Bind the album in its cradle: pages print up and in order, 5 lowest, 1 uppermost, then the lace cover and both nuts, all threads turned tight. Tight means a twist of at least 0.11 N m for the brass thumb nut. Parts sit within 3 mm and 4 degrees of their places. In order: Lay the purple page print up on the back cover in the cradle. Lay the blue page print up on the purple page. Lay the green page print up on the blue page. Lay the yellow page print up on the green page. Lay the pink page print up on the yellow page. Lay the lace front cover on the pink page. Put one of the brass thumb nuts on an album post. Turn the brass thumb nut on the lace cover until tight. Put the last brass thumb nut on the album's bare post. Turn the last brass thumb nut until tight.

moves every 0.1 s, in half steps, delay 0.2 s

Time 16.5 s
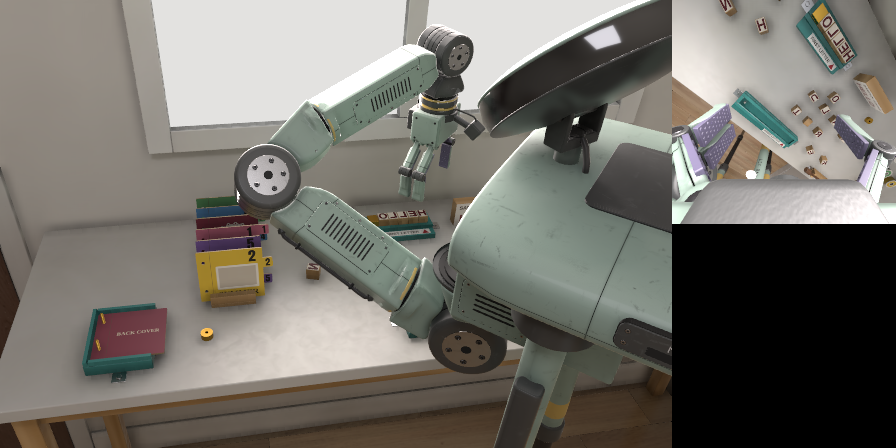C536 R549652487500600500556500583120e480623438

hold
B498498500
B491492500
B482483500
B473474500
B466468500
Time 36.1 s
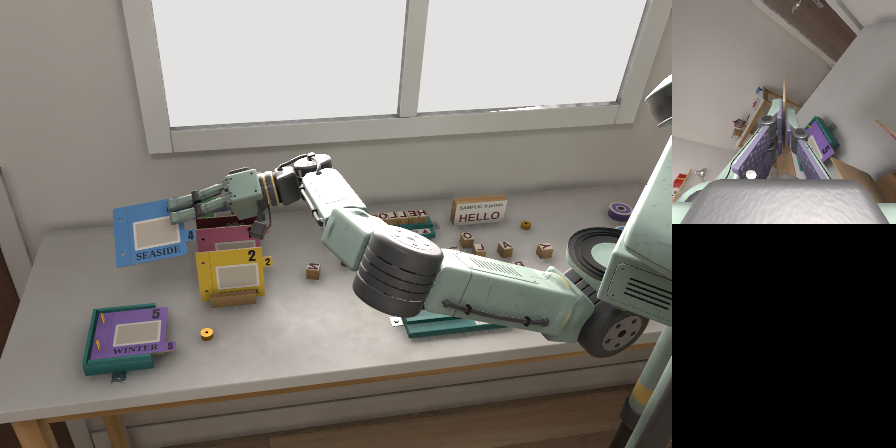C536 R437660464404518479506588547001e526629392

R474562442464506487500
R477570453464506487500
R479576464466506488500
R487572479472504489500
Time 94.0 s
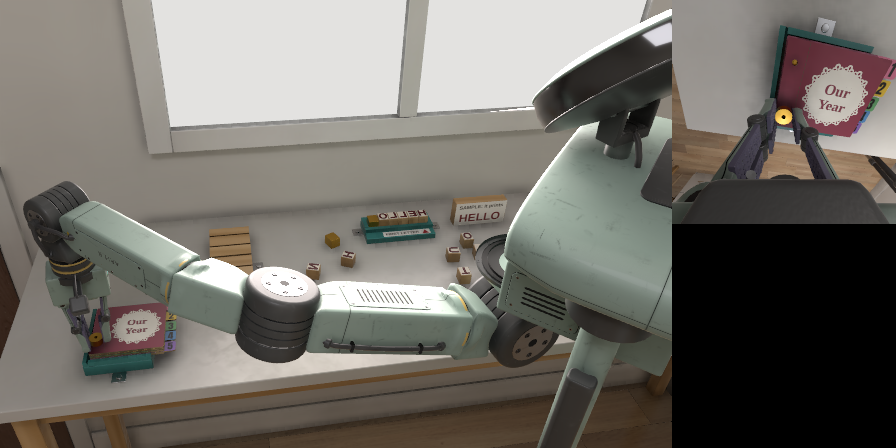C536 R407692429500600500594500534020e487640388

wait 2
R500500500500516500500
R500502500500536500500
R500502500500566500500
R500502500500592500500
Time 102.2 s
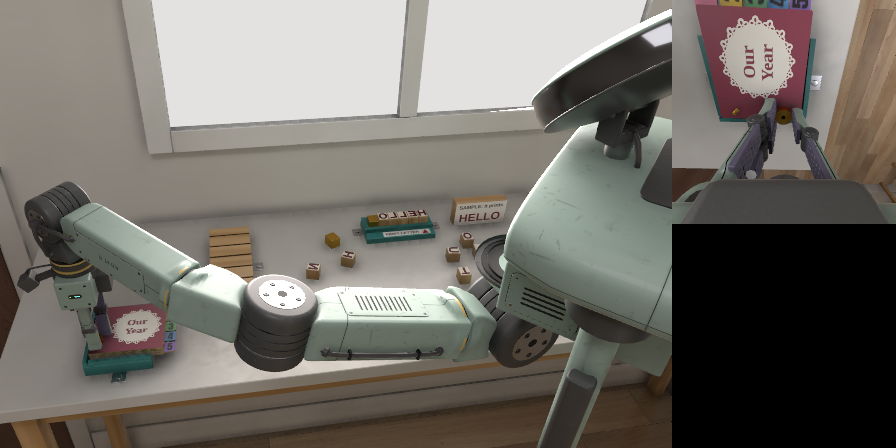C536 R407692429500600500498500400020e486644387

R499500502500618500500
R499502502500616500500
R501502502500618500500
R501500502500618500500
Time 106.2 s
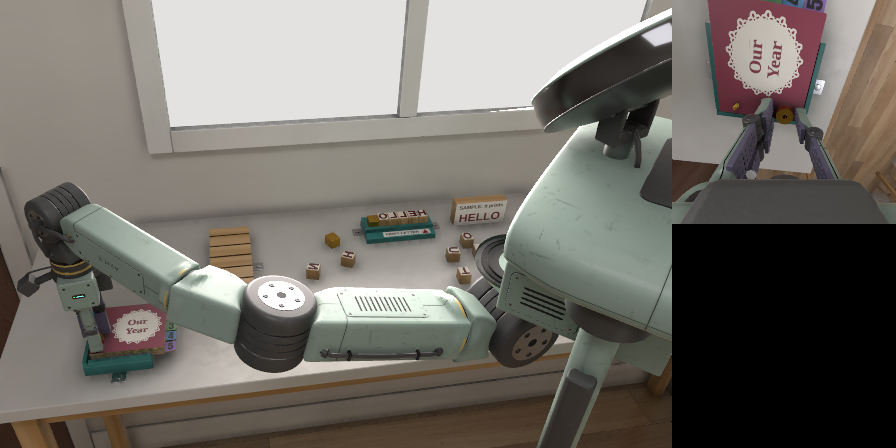C536 R407692429500600500549500413028e486643387

R500500500501384498500
R500502500500384500500
R500500500500386500500
R500500500500384500500
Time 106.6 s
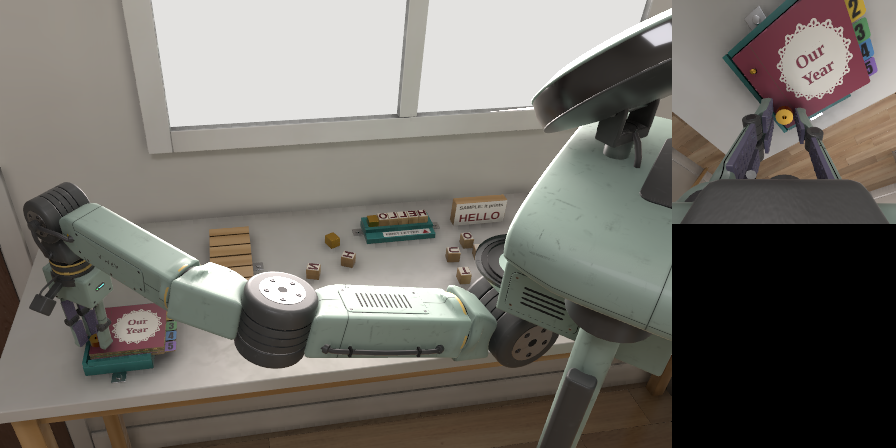C536 R407692429500600500597500476028e487642387

R500498500500392500500
R500498500500430500500
R500500500500470500500
hold
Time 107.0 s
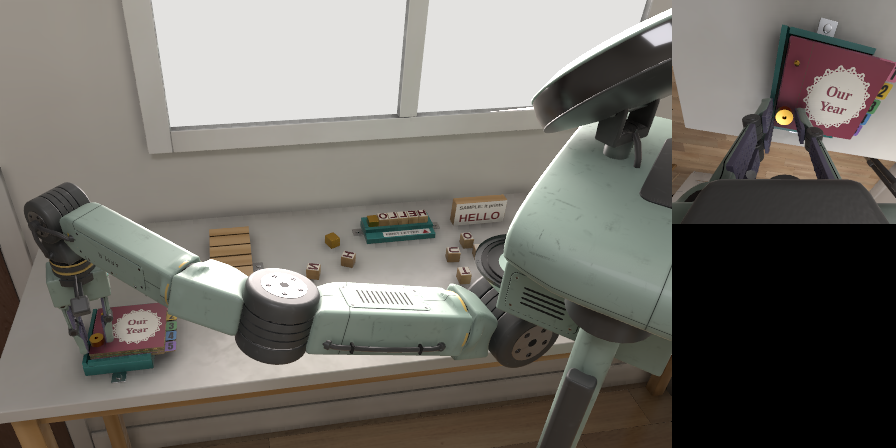C536 R407692429500600500586500551028e487640387

hold
R500500500500516500472
R500500500500536500500
R500500500500568500500
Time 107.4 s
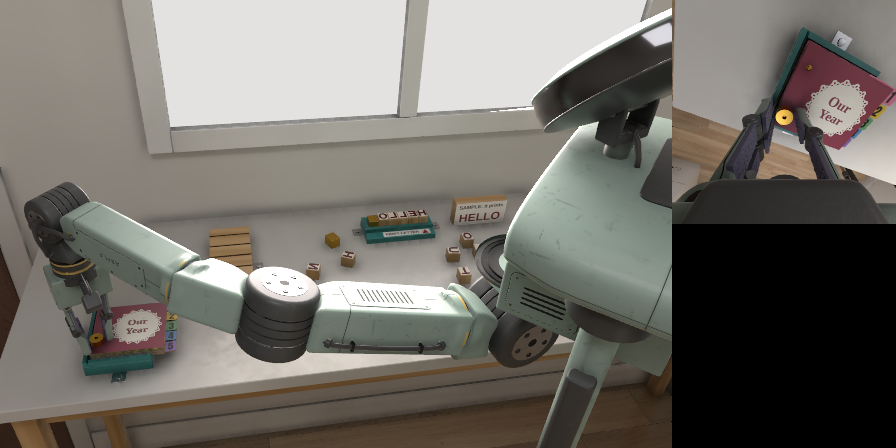C536 R407692429500600500584500555028e487640388

R500500500500596500500
R500500500500614500500
R500500500500616500500
R500500500500614500500
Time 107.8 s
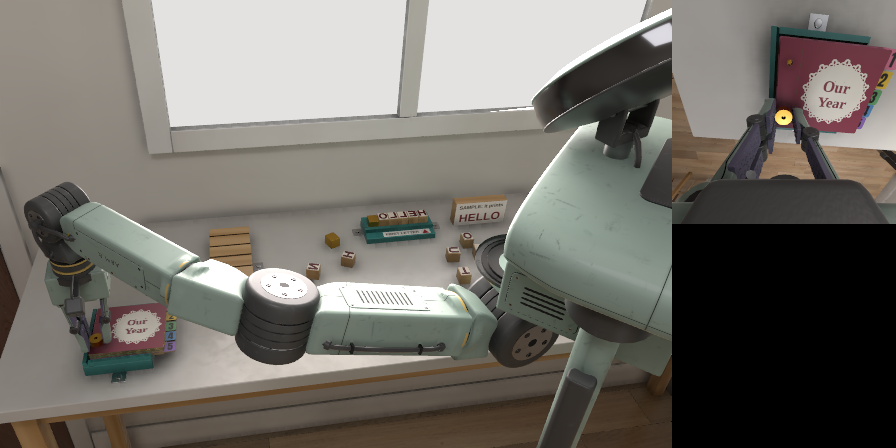C536 R407692429500600500600500504020e487641387

R500500500500616500500
R500500500500616500500
R500500500500618500500
R500500500500616500500
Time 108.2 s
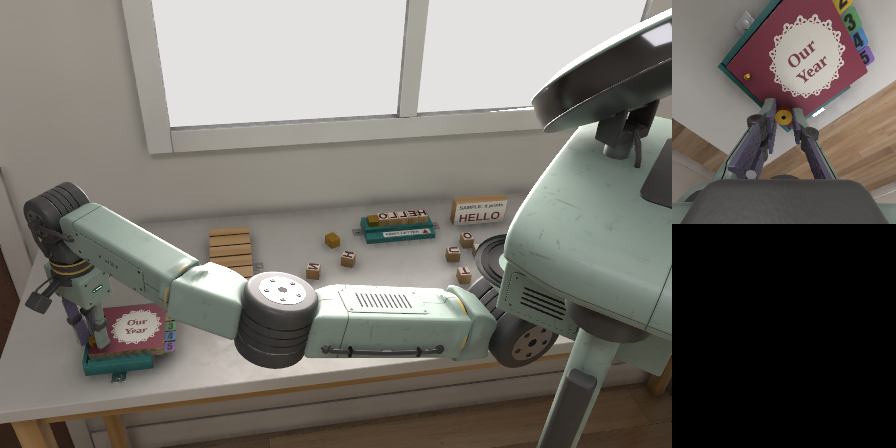C536 R407692429500600500572500430020e486643387

R499500502500616500500
R499500502502618501500
R499500502502618501500
R499500502502618501500
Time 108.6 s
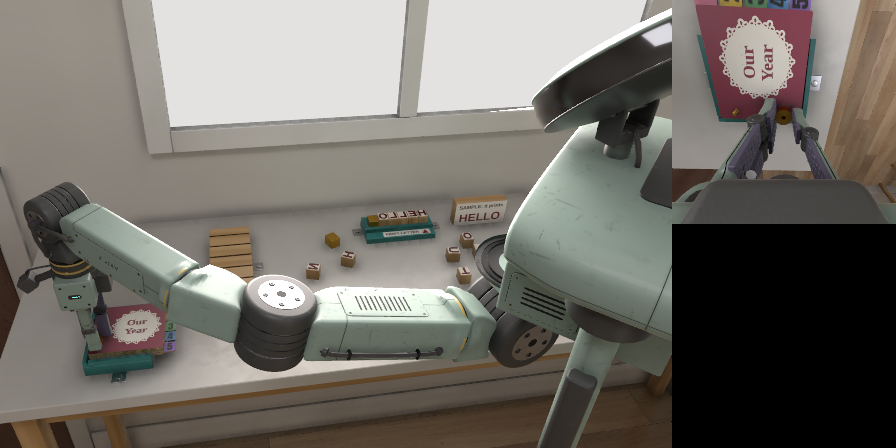C536 R407692429500600500498500400020e486644387

R499500502502616501500
R501500502502618501500
R501500502502616501500
R499500502500616500500
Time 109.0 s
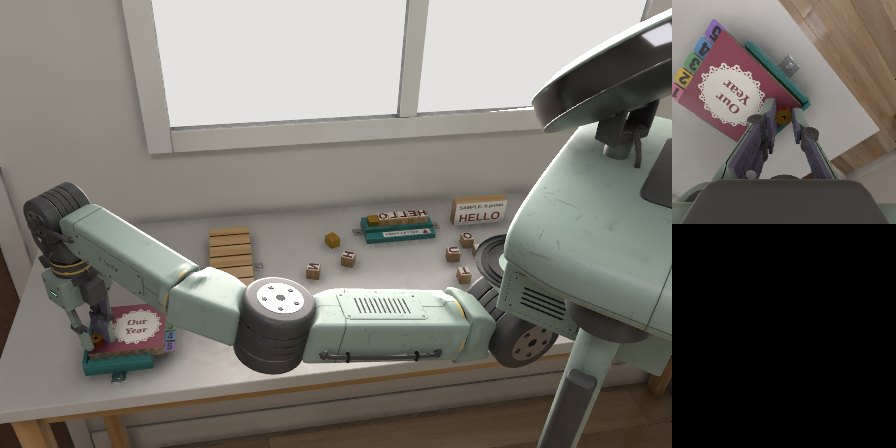C536 R407692429500600500425500434020e486645387

R499500502500620500500
R499500502500618500500
R501500502502618501500
R502500501500618500500
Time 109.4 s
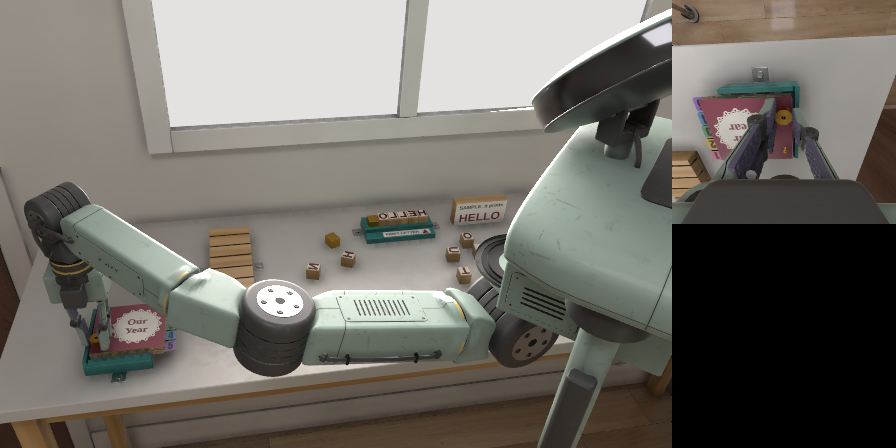C536 R407692429500600500400500509020e486646387

R500500500500616500500
R500500500500616500500
R500500500500616500500
R500500500500614500500
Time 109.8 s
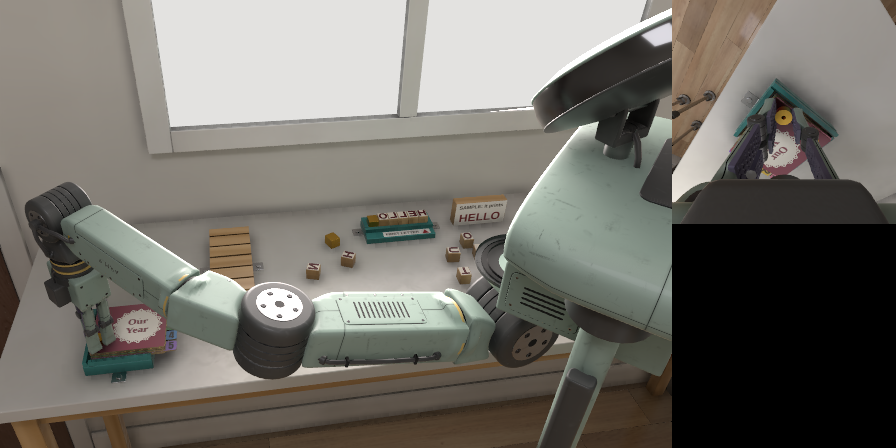C536 R407692429500600500440500580020e486647387

R500500500500610500500
R500500500500570500500
hold
R500500500500504500500
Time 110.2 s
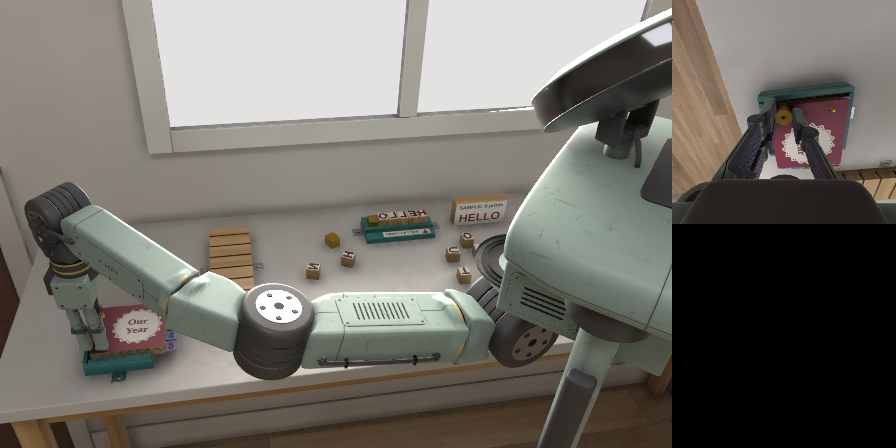C536 R407692429500600500512500599020e485647387

hold
R500500500500498500510
R500500500500484500508
R500500500500464500500
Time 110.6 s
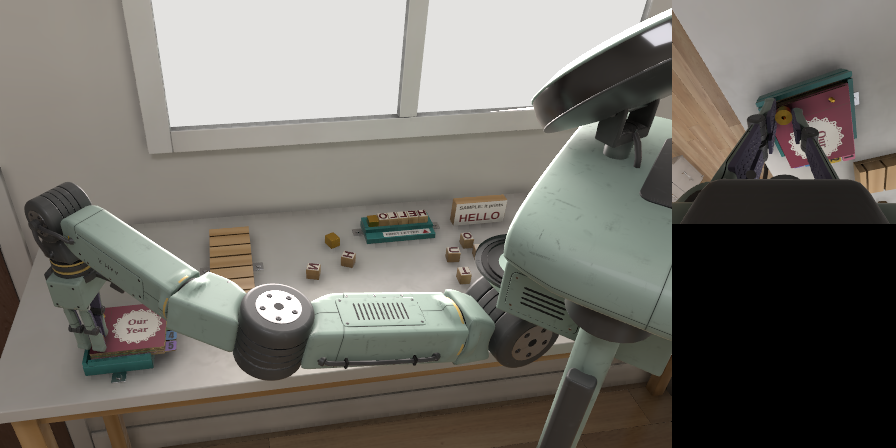C536 R407692429500600500517500598020e485647387

R500500500500430500500
R500500500500402500500
R500500500500388500500
R500500500500384500500
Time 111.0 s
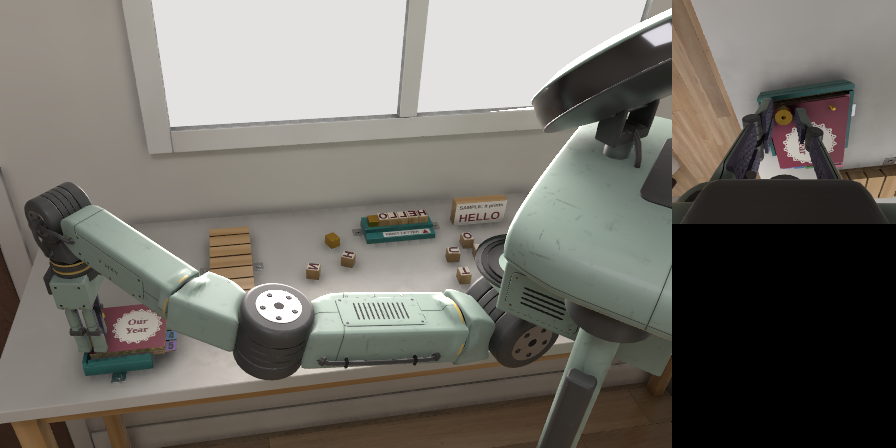C536 R407692429500600500483500599028e486647387

R500500500500384500500
R500500500500384500500
R500500500500382500500
R500500500500384500500
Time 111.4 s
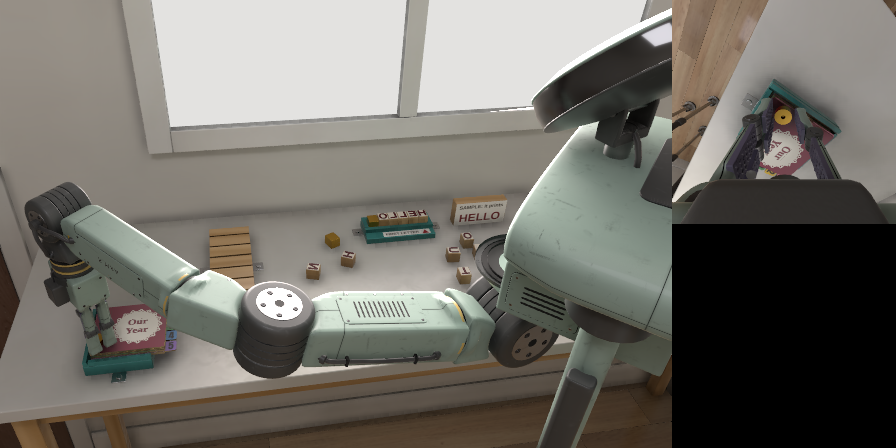C536 R407692429500600500417500555028e486646387

R500500500500386500500
R500500500500384500500
R501500498500384500500
R500500500500382500500
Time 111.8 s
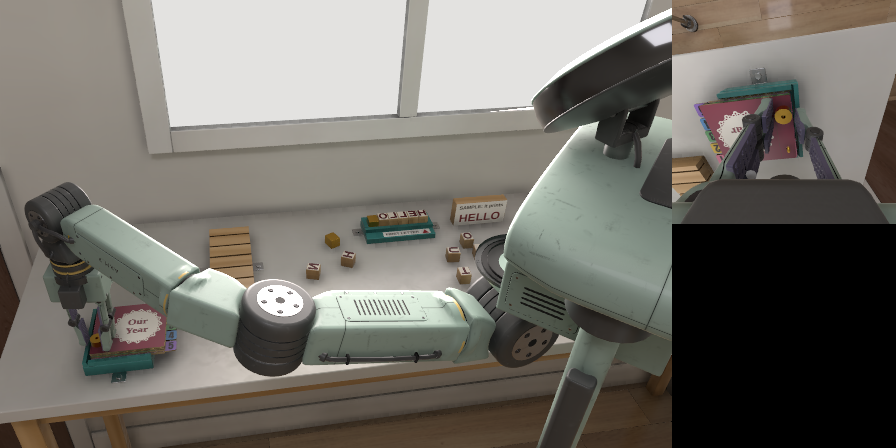C536 R407692429500600500403500477028e486645387

R500500500500384500500
R500500500500382500500
R500500500500384500500
R500500500500382500500e500502500
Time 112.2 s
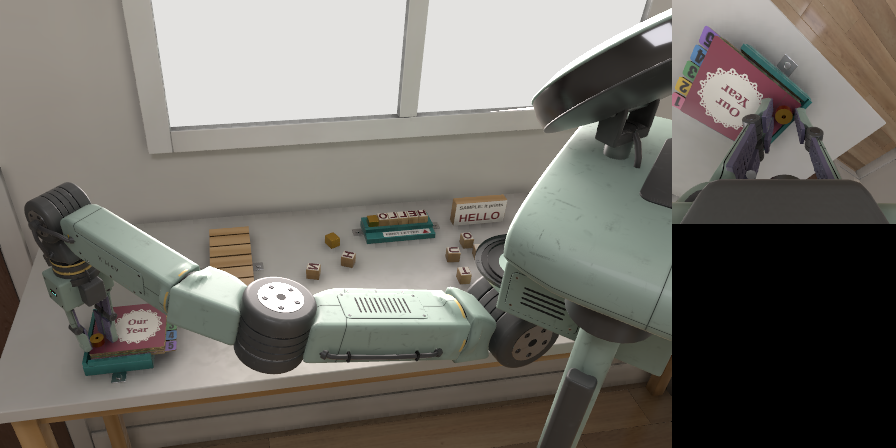C536 R407692429500600500450500413028e486644387

R500500500500384500500
R500500500500384500500
R500498500500386500500
R500498500500384500500
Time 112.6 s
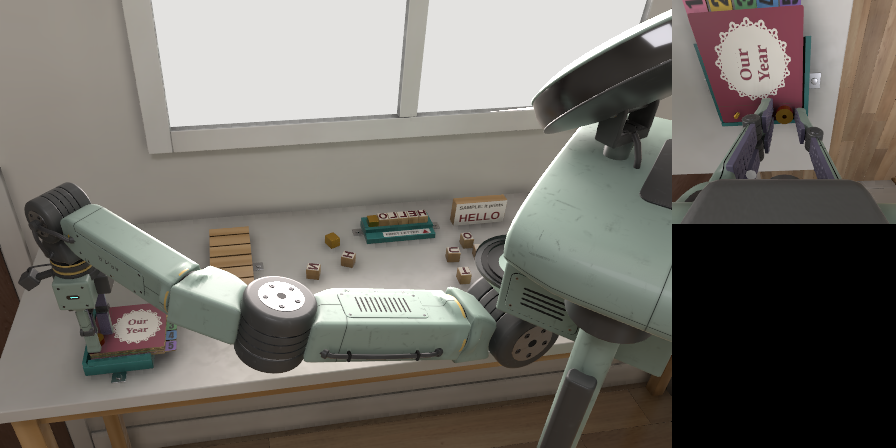C536 R407693429500600500530500405028e486644387

R500500500500384500500
R500502500500384500500
R500500500500386500500
R500500500500386500500
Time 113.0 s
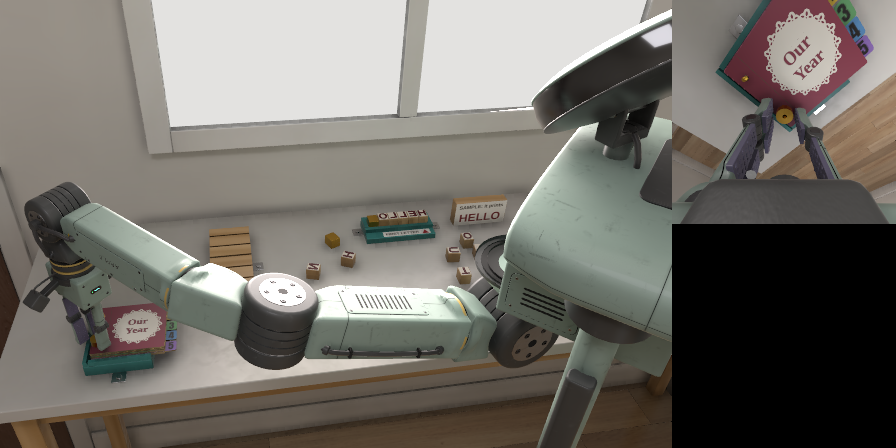C536 R407692429500600500590500457028e487642387

R500500500500382500500
R500500500501392498500
R500500500500430500500
R500500500500472500500
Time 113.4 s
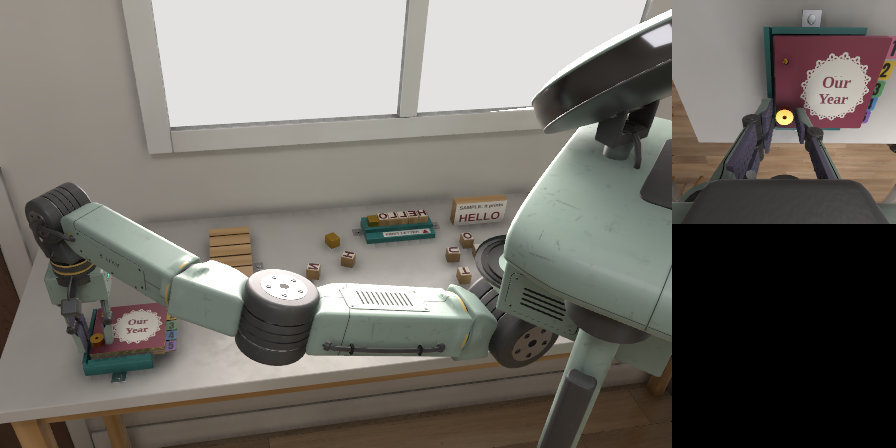C536 R407692429500600500593500536028e487641388

hold
hold
R500500500500516500472
R500500500500536500500
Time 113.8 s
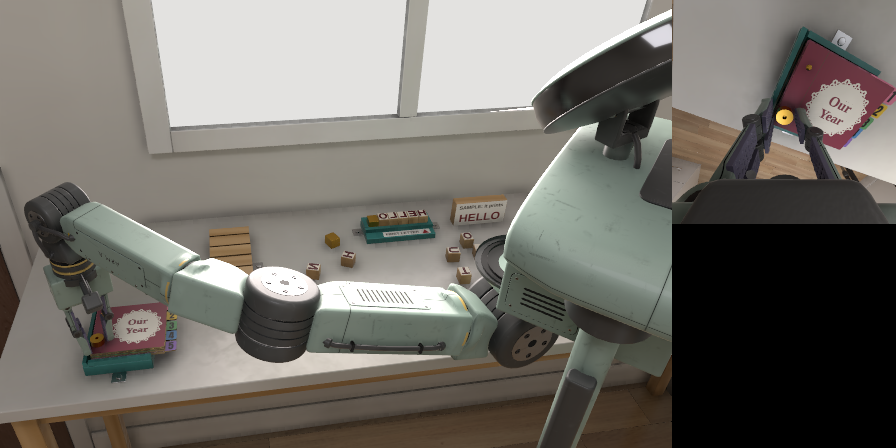C536 R407692429500600500583500555028e487640388

R500500500500570500500
R500502500500596500500
R500502500500614500500
R500502500500616500500
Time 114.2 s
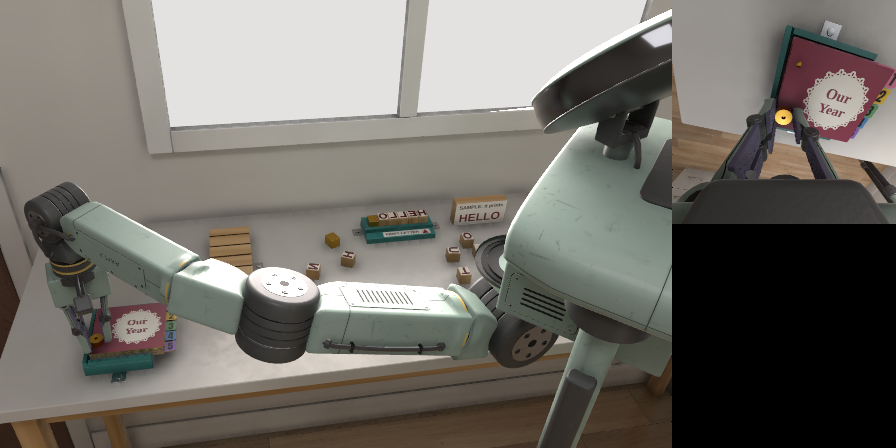C536 R407692429500600500597500524021e487641388

R500502500500618500500
R500502500500618500500
R500502500500616500500
R500502500502616501500
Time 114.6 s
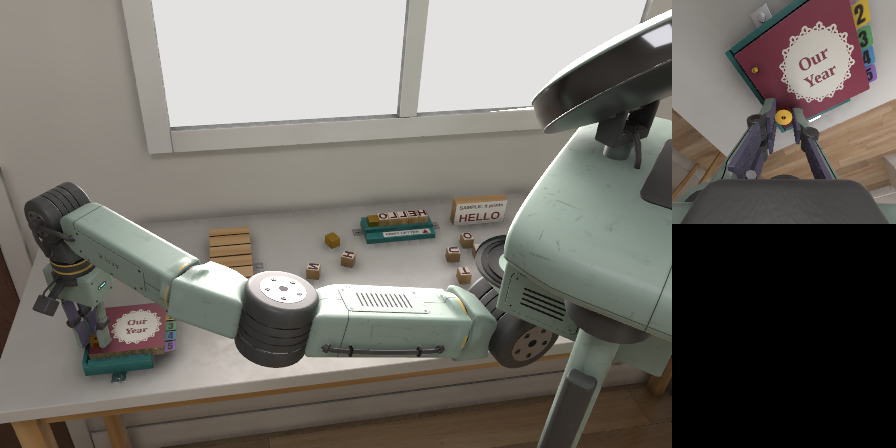C536 R407692429500600500584500445020e486643387

R499502502502616501500
R499502502500616500500
R499500502500614500500
R499502502502618501500
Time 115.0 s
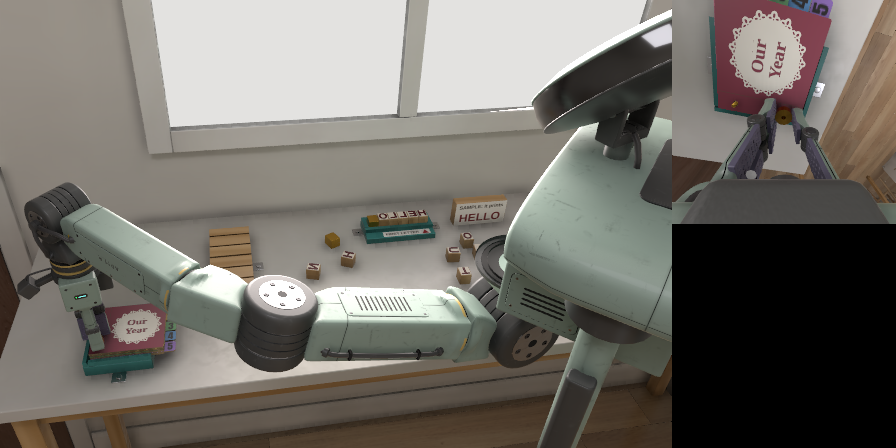C536 R407692429500600500518500402020e486644387

R499502502500618500500
R499500502500616500500
R499502502500616500500
R499500502500618500500
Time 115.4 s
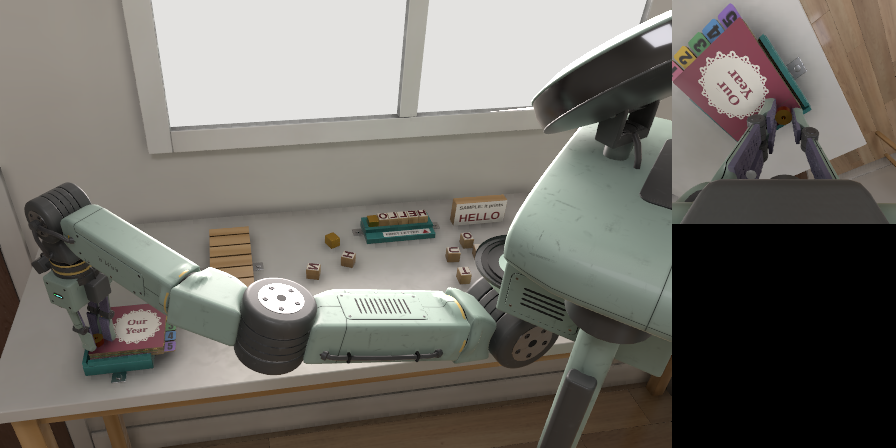C536 R407692429500600500440500420020e486645387

R499502502500616500500
R499502502500616500500
R501500502500618500500
R501500502500618500500
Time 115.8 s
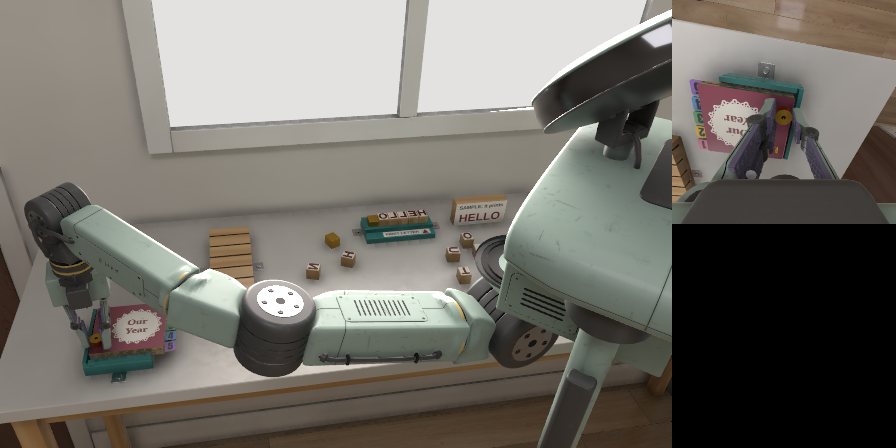C536 R407692429500600500401500488020e486646387

R502502501500616500500
R500502500500616500500
R500500500500616500500
R500500500500616500500
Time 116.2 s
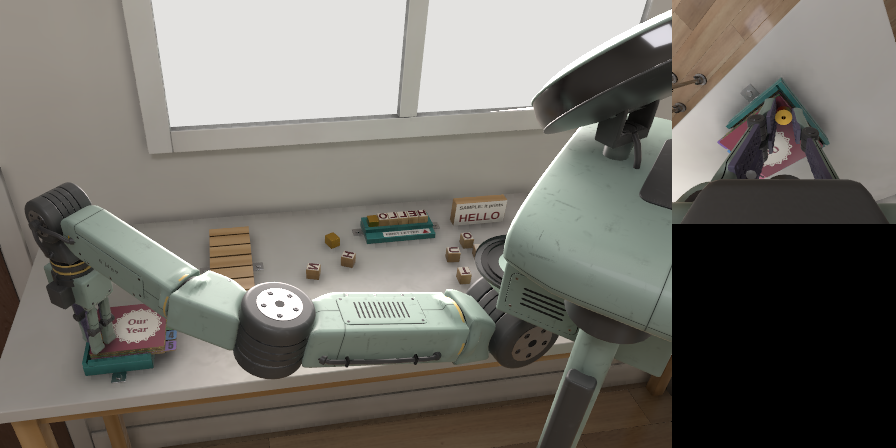C536 R407692429500600500425500566020e486647387

R500500500500618500500
R500500500500608500500
R500500500500572500500
R500500500500530500500
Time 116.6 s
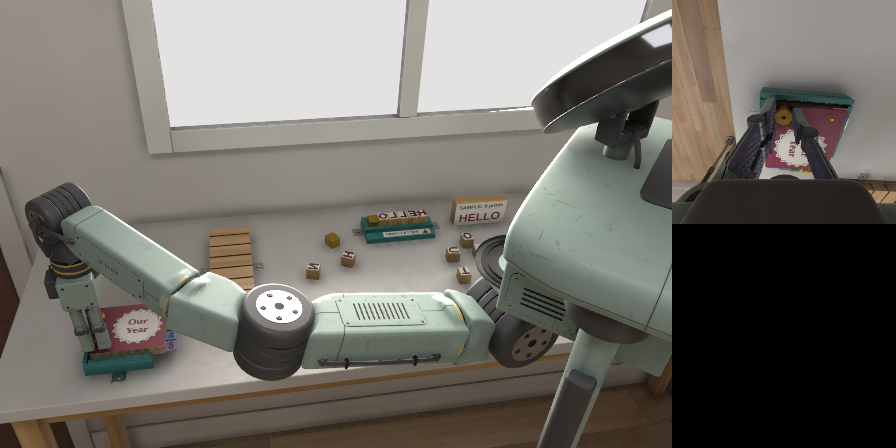C536 R407692429500600500496500600020e486647387

hold
hold
R500500500500484500510
R500500500500462500508
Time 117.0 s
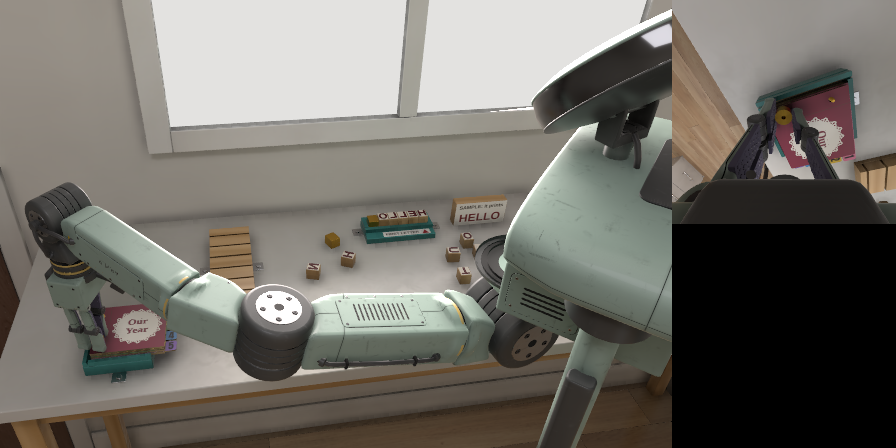C536 R407692429500600500518500598020e485648387

R500500500500430500500
R500500500500402500500
R500500500500388500500
R500500500500382500500
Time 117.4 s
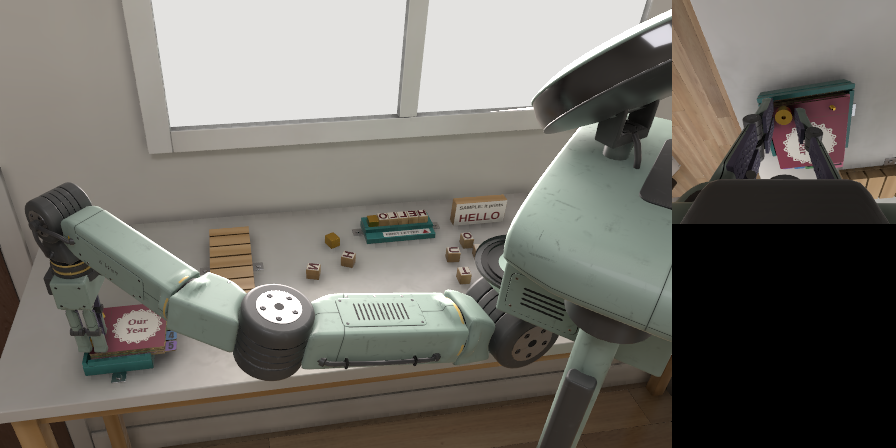C536 R407692429500600500483500599028e486647387

R500500500500382500500
R500500500500382500500
R500500500500382500500
R500500500500384500500
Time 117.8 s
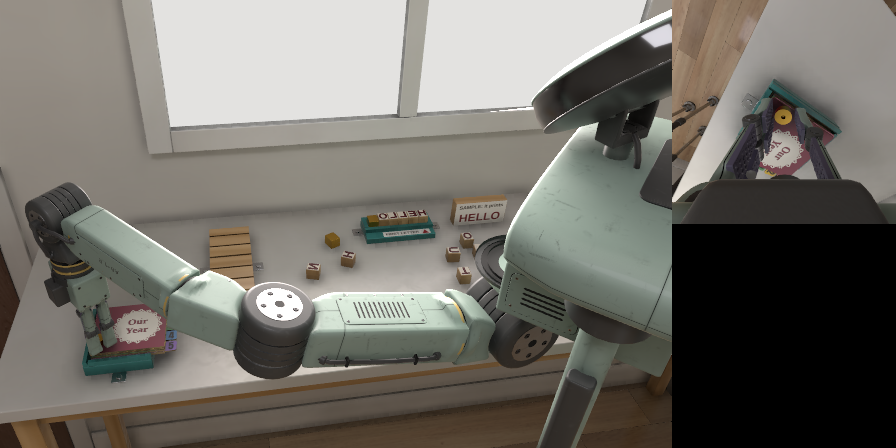C536 R407692429500600500416500555028e486646387

R500500500500384500500
R500500500500386500500
R500500500500384500500
R500500500500382500500
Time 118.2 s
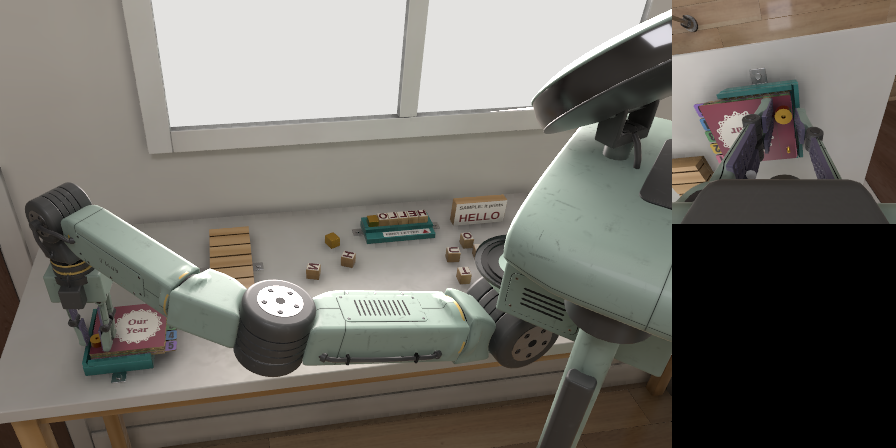C536 R407692429500600500403500477028e486645387

R500500500500384500500
R500500500500382500500
R500500500500384500500e501502498
R500500500500384500500
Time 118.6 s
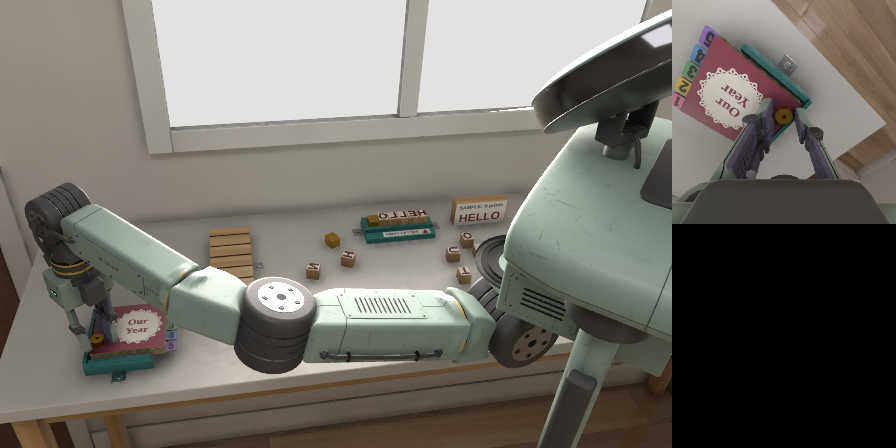C536 R407693429500600500451500413028e486644387

R500500500500382500500
R500500500500382500500
R500500500500386500500
R500500500500386500500
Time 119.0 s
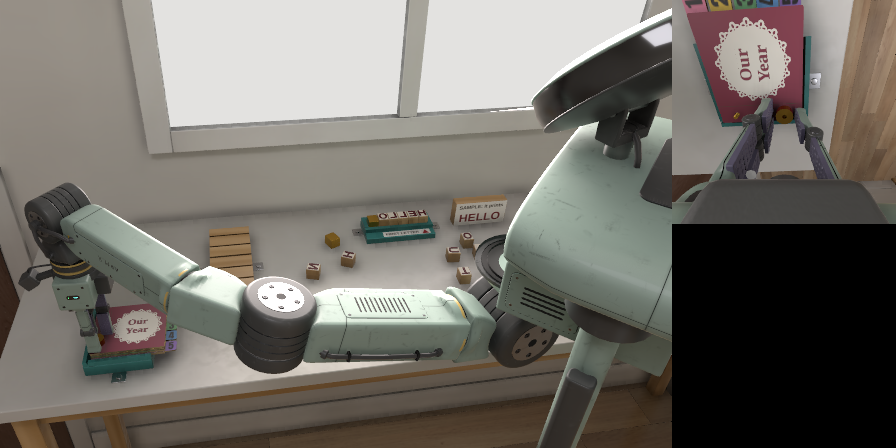C536 R407692429500600500531500405028e486644387

R500500500500384500500
R500500500500382500500
R500500500500382500500
R500500500500386500500
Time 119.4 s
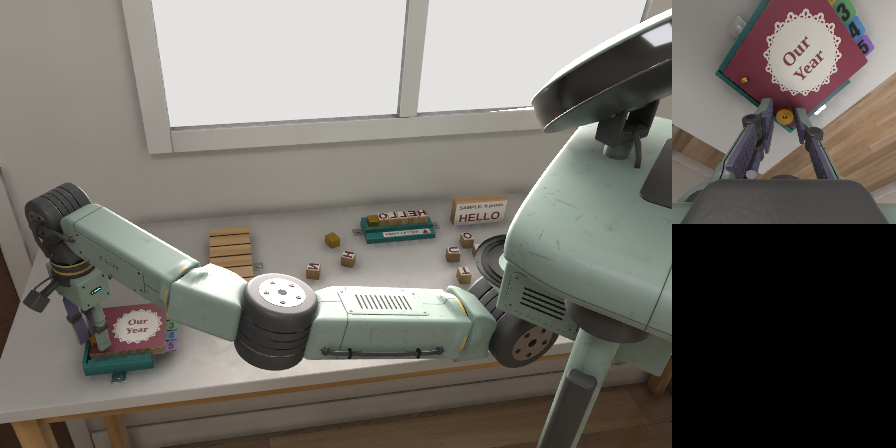C536 R407693429500600500590500457028e487642387

R500500500500384500500
R500500500500392500500
R500498500500428500500
hold
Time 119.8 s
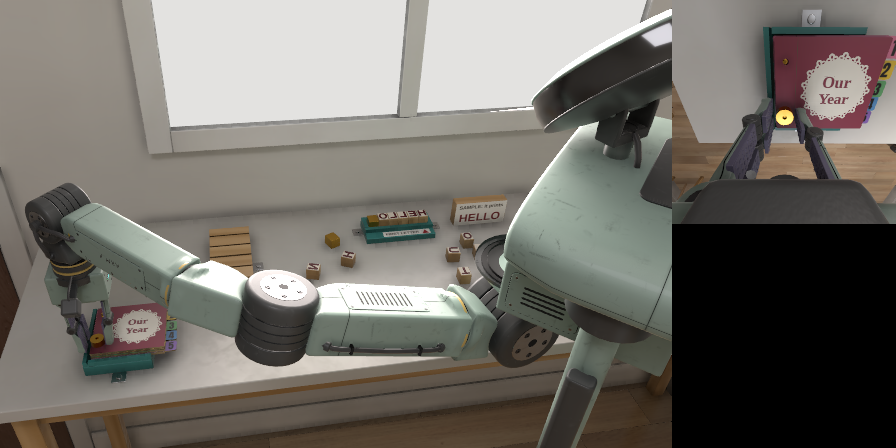C536 R407693429500600500593500537028e487641387

hold
hold
R500502500500516500472
R500502500500536500500
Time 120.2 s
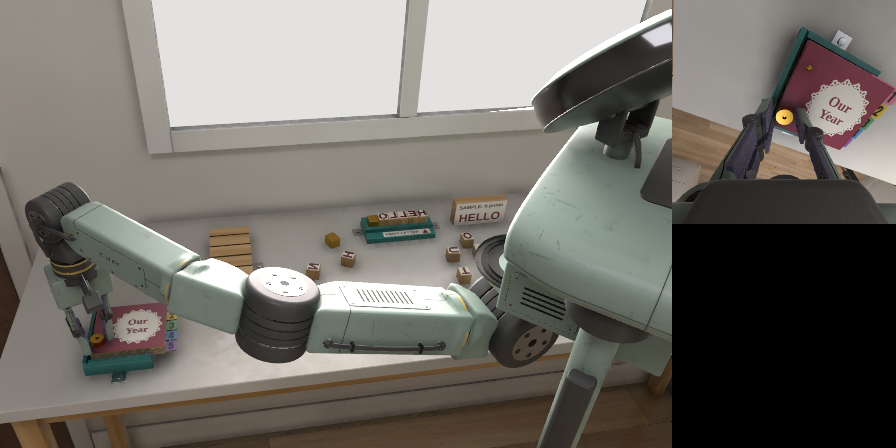C536 R407692429500600500583500555028e487640388

R500500500500568500500
R500500500500596500500
R500500500500614500500
R500500500500618500500
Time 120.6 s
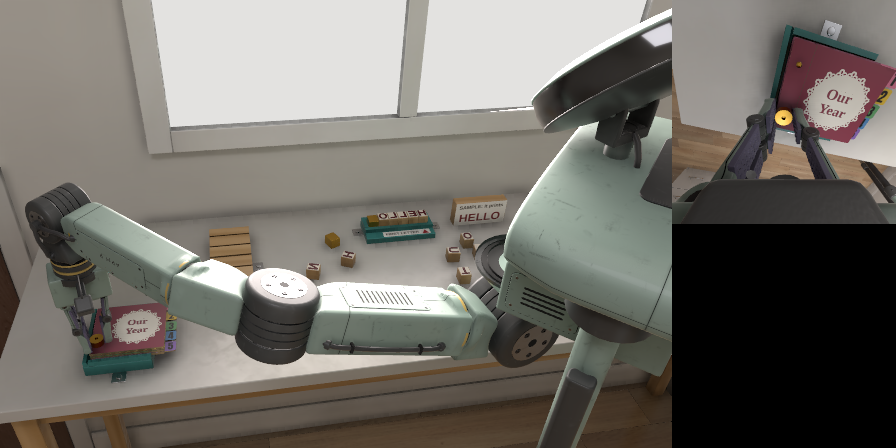C536 R407693429500600500597500525021e487641387

R500500500500618500500
R500500500500618500500
R500500500500618500500
R500500500500618500500
